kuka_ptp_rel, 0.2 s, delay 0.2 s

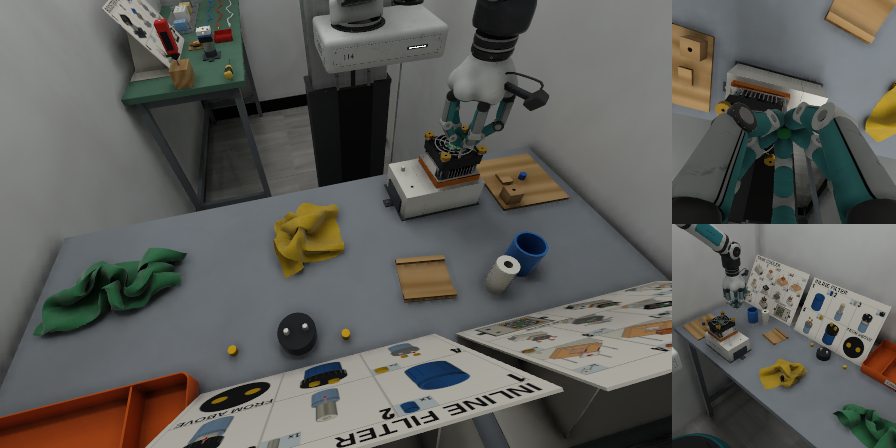R joints -10 19 112 0 48 138, 537 86 222, 0 0 -100, -61 -79 -1, 9, tips 0 -12 146, 12 -4 145, 7 10 146, -8 10 146, -12 -4 145. Torso joints 774. Base. Camera 979 -234 578, -64 9 -76, 20 98 -6

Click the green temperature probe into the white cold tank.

PTP_REL {A1 2.27, A2 2.92, A3 3.56, A4 0.27, A5 -6.57, A6 -4.61}
GRIP(0.0)
